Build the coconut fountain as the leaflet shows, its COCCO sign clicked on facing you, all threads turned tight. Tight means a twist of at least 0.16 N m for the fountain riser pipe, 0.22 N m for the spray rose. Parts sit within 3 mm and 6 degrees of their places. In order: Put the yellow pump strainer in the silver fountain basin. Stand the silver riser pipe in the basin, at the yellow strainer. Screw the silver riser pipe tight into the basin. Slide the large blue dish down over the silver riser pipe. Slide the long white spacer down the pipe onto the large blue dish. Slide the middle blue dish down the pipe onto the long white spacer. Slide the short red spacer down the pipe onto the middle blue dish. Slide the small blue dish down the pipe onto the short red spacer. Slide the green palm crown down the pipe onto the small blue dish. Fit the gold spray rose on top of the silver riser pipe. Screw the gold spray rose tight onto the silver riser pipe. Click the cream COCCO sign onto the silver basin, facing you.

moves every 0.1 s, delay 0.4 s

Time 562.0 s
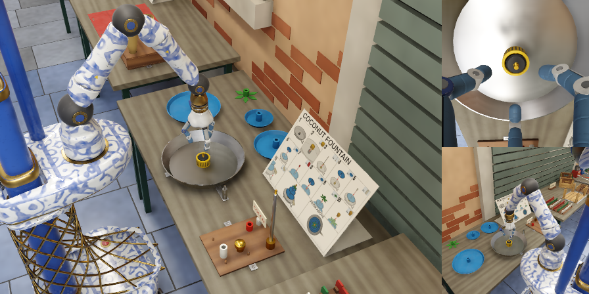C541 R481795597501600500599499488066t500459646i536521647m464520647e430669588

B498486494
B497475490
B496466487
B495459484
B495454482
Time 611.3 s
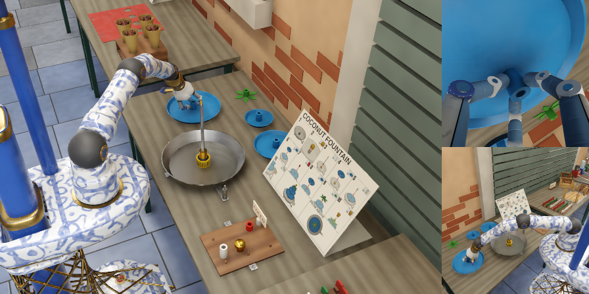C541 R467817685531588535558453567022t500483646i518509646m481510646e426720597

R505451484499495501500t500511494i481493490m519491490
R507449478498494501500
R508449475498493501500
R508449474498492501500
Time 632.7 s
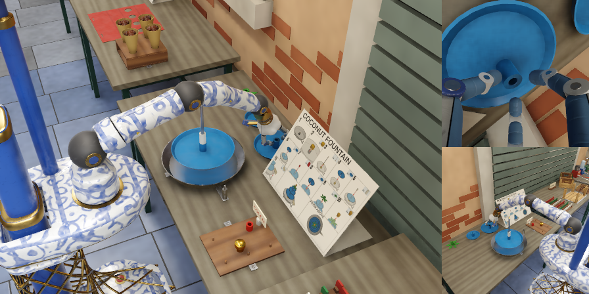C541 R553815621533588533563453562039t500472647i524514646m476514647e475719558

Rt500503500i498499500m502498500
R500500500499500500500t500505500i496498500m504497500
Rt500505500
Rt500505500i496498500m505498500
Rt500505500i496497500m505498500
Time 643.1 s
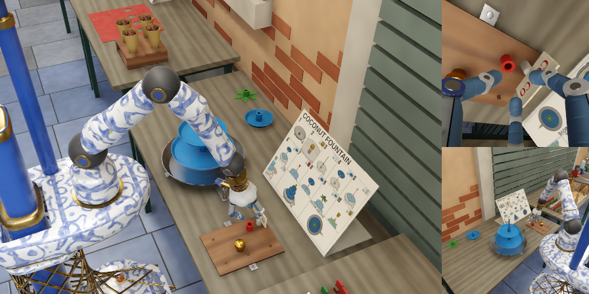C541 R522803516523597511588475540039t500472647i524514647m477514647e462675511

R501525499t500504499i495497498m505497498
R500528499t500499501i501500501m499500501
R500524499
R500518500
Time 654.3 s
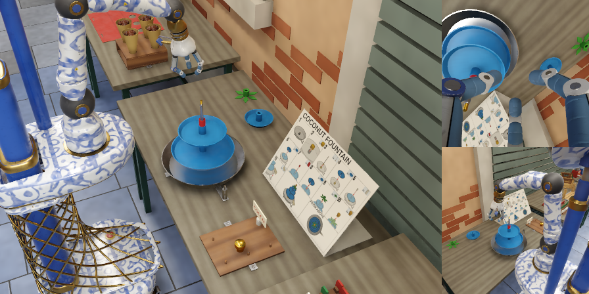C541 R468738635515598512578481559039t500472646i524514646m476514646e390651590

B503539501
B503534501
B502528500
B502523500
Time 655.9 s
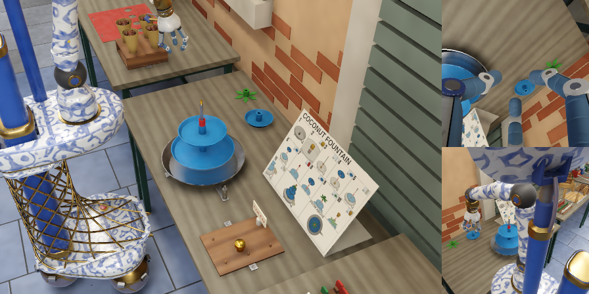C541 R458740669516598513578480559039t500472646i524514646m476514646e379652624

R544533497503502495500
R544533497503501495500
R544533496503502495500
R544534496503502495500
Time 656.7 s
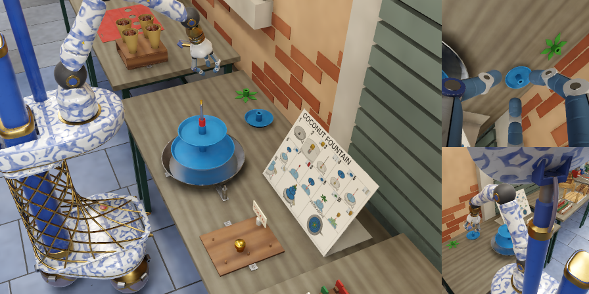C541 R491765667526595518579469553039t500472646i524514646m476514646e409664633

R544534497503502495500
R544534497503502495500
R543533497503502495500
R541531497503502495500
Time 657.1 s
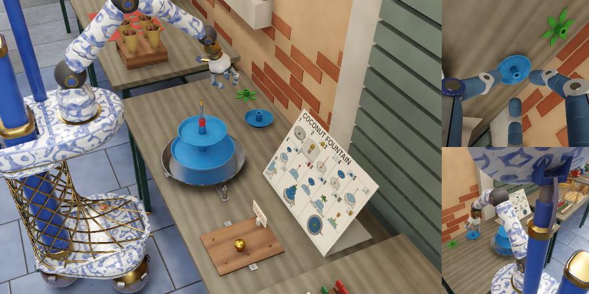C541 R513782666532593520578462550039t500472646i524514646m476514646e426676634

R537528497502502496500
R528521498502501497500
R518513500
R508505500501500498500
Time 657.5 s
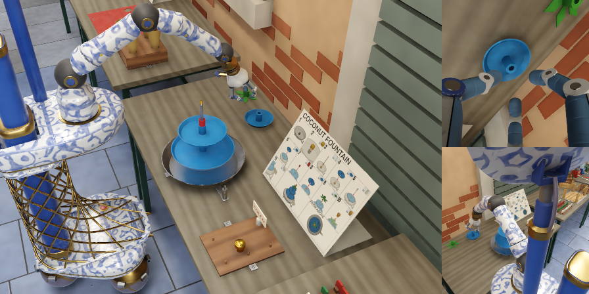C541 R531796664538590523577456546039t500472646i524514646m476514646e439694633

hold
R500500500
hold
R500502500
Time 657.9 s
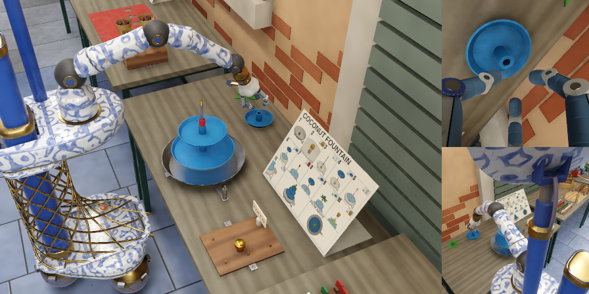C541 R538801664540589524576454545039t500472646i524514646m476514646e444704632

R501510501
R502521503
R502528504
R501530503
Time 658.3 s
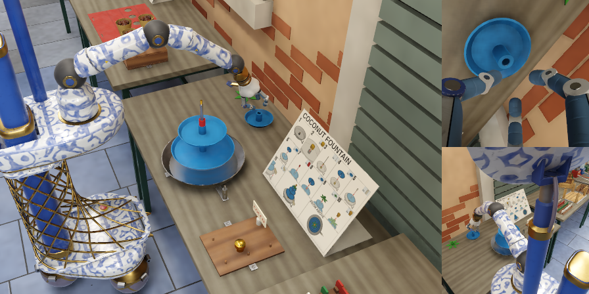C541 R538802664540588524576453545039t500472646i524514646m476514646e444704632

R501526502
R500520501
R499511500
hold
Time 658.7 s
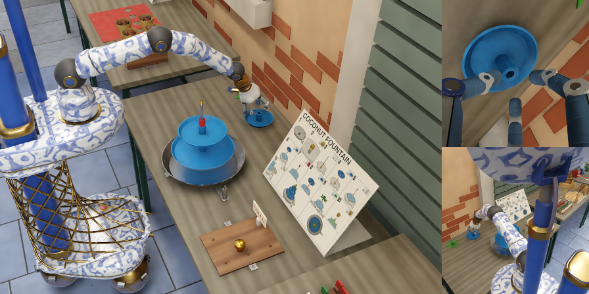C541 R539812665540588524576453545039t500472646i524514646m476514646e447712633

hold
R500500500
Rt500503500i498498500m502499500
Rt500505500i496497500m504498500
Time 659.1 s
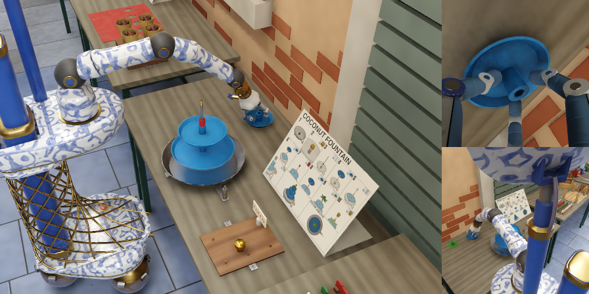C541 R539818665540588524576453544039t500472646i524514646m476514646e448716633

Rm504498500
Rt500505500i496498500m504498500
Rt500505500i496498500m504498500
Rt500505500i496498500m504498500
Rt500501500i499500500m501499500
Rt500505497i493495496m508495496
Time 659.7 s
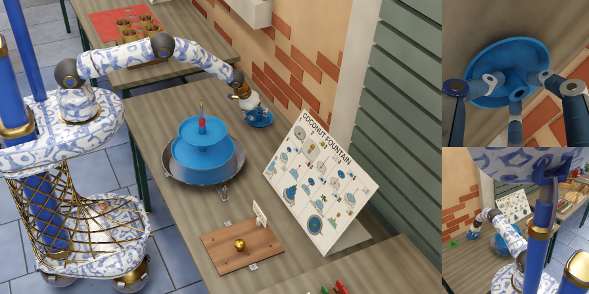C541 R539818665540588524576453544030t500477647i520512647m479512646e448716633

Rt500511494i485491492m515491492
Rt500515493i481489489m519489489
R500498500
R500488500
R499477499
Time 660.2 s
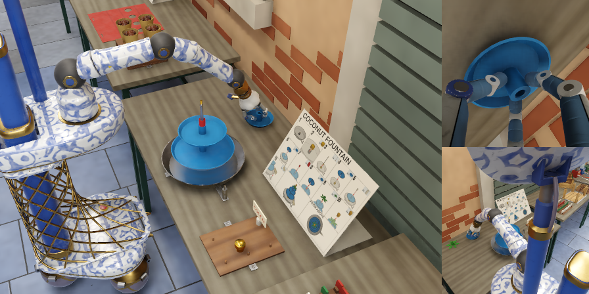C541 R539818665540588524576453544025t500480646i518510646m482511646e448716633

R497465496500501500500i483491491
R495458492500502500500
R490454485499502501500
R486453479499503501500
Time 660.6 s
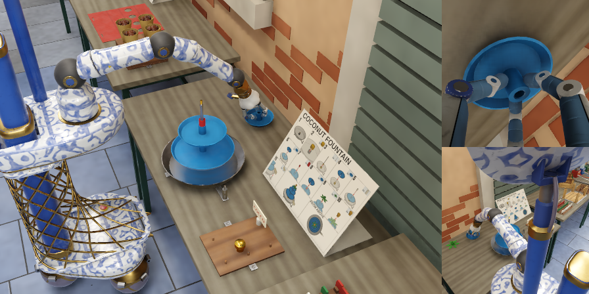C541 R538813665540588524576453544023t500481646i517509645m482510646e447713633

R484453476499504501500
R482454476499504502500
R481455475499504503500i483493492m517489491
R481456474500504502500
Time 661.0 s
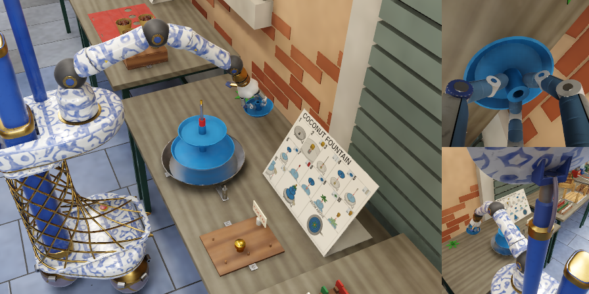C541 R535796661541589522578454543023t500481646i517509645m482510645e441696630

R481457473500504502500
R480457473499504502500
R478458472499504502500
R477459471499505502500
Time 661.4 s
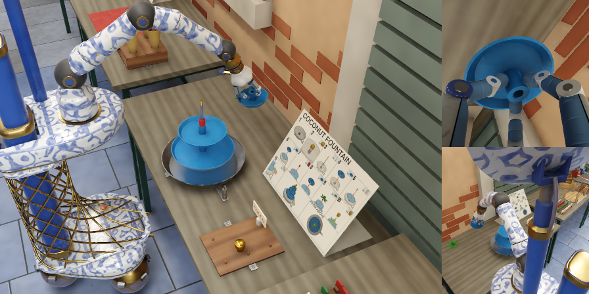C541 R528777650540590519581455538023t500481646i517509645m482510646e430679626

R476461470499505502500
R475463469499505502500
R473465468500505502500
R472467467500506502500
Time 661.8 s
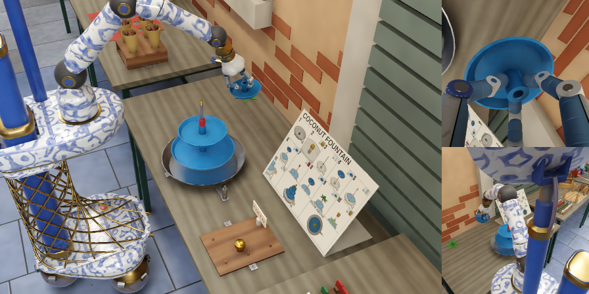C541 R518758638540590516584457533023t500481646i517509645m482510646e417667622

R470470466499506503500
R468474464499506503500
R466481463499505502500
R464489462499505502500
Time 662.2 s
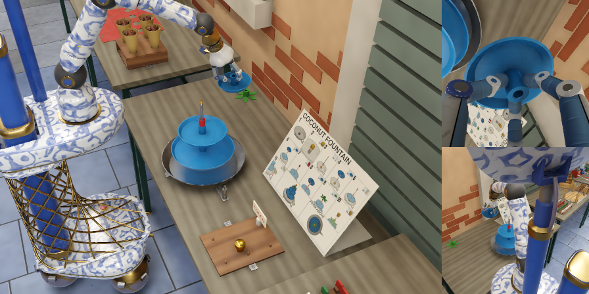C541 R506741623539591512588459525023t500481646i517509645m482510646e403659618

R464499464499504502500
R467508468500503502500
R477514478500502502500
R488516488499502502500
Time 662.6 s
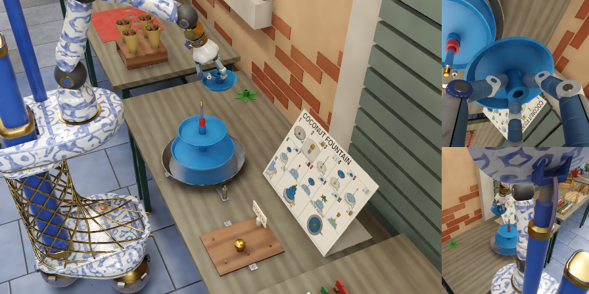C541 R491732607538592508590461519023t500481646i517509645m482510646e390654615

R496511496
hold
hold
hold
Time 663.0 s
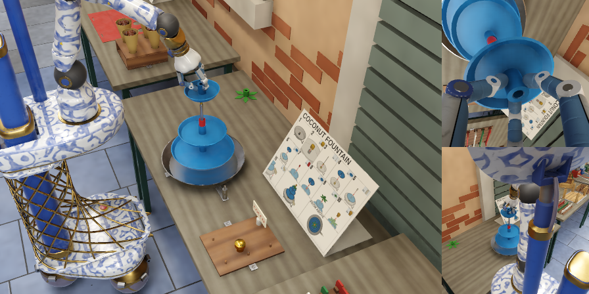C541 R481738597536593506592463516023t500481646i516509645m482510646e384652614

hold
R501501501500500501500
R502504502500500502500
R503505502499500502500
R502505501499500502500
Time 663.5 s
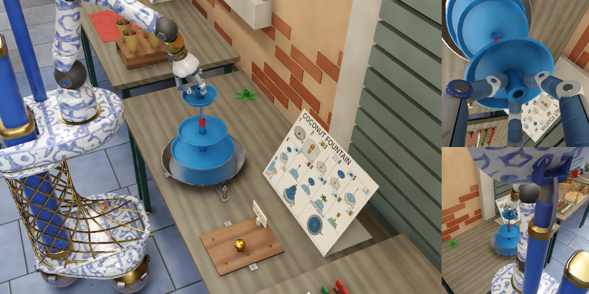C541 R480739597536593506592464515023t500481646i516509645m482510646e384652614

R501504501
R501505501
R501505500
R500505500
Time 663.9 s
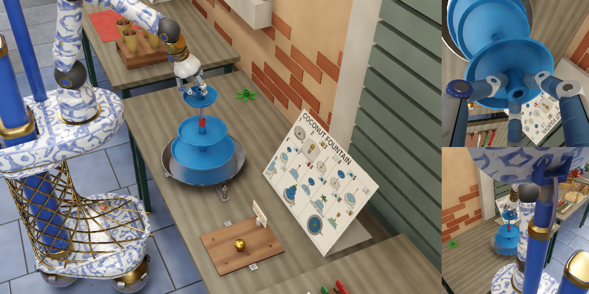C541 R481741598533594505593467516023t500481646i516509645m482510646e387653614

R500505500500500501500
R500504501
Rt500514493m518491490
hold
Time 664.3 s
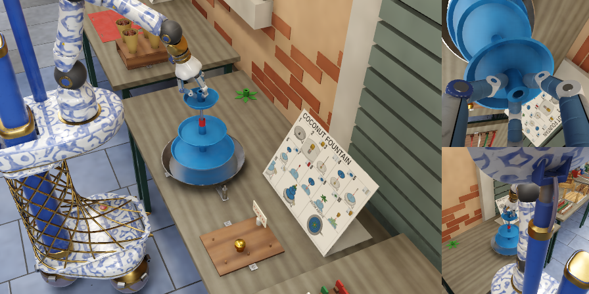C541 R482743598533594505593467516023t500481646i516509645m482510646e388653614

hold
R500505500
R500512500
R500519500
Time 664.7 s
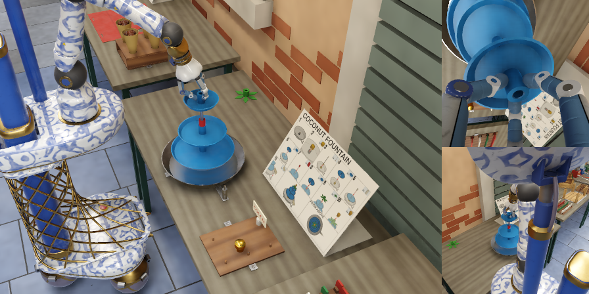C541 R481744598532595505593468516023t500481646i517509645m482510645e389653614

R500524500
R500528500
R500529500
R500524500
